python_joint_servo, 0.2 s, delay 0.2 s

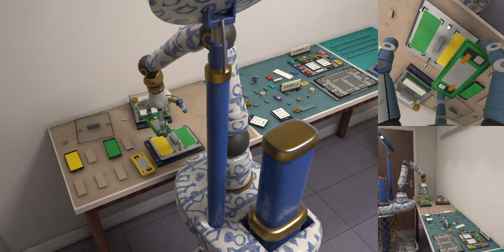R joints 11 6 29 125 -14 54 -57, 378 56 161, -2 -16 -99, 10 98 -16, 140, tips 0 -82 147, 66 38 147, -66 38 146. Torso joints 550. Base. Camera -598 571 1046, 65 -41 -64, -56 -83 -4
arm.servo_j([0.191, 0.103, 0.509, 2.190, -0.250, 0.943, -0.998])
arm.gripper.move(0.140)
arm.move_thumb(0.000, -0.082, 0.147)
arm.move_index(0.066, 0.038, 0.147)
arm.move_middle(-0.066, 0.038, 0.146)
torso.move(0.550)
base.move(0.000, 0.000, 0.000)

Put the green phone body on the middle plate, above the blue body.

arm.servo_j([0.349, 0.110, 0.367, 2.298, -0.303, 0.785, -1.212])
arm.gripper.move(0.125)
arm.move_index(0.053, 0.036, 0.150)
arm.move_middle(-0.053, 0.036, 0.149)
